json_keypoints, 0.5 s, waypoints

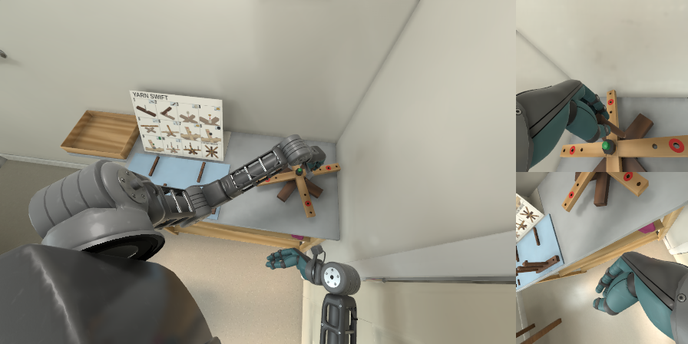R 252 79 172, -87 36 -33, 46 37 -80, 10, tips 15 34 125, 21 59 125, 4 59 125, -12 60 122. L 562 288 189, 2 0 -100, -100 -5 -2, 6, tips 16 -37 124, 24 -60 125, 6 -56 125, -10 -43 56. Base. Head 61 62. Camera 192 56 878, 23 41 -88, 87 -49 0
{"right": {"points": [356.4, 35.9, 212.1, 244.9, 73.4, 184.0, 258.8, 84.6, 159.9], "thumb": [15.1, 34.4, 124.6], "index": [20.8, 59.4, 125.3], "middle": [4.0, 59.4, 125.2], "ring": [-12.5, 60.3, 121.9]}, "left": {"points": [559.3, 288.1, 308.5, 548.9, 287.6, 188.3, 574.7, 289.0, 188.8], "thumb": [15.8, -36.8, 123.9], "index": [23.5, -59.6, 124.7], "middle": [6.2, -55.7, 125.1], "ring": [-9.9, -42.7, 55.7]}, "base": [0.0, 0.0, 0.000], "head": [1.057, 1.081]}

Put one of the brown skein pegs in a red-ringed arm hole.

{"right": {"points": [356.5, 36.3, 212.8, 245.0, 73.6, 184.2, 259.0, 84.6, 160.0], "thumb": [15.1, 34.1, 123.9], "index": [20.8, 59.6, 125.4], "middle": [4.0, 59.0, 124.8], "ring": [-12.5, 61.2, 121.8]}, "left": {"points": [679.9, 293.1, 314.1, 670.4, 292.2, 194.1, 690.4, 293.1, 194.2], "thumb": [16.9, -49.8, 119.1], "index": [22.0, -51.8, 121.8], "middle": [6.0, -50.1, 122.4], "ring": [-9.8, -41.5, 56.8]}, "base": [-0.1, -0.3, 0.000], "head": [1.045, 1.080]}
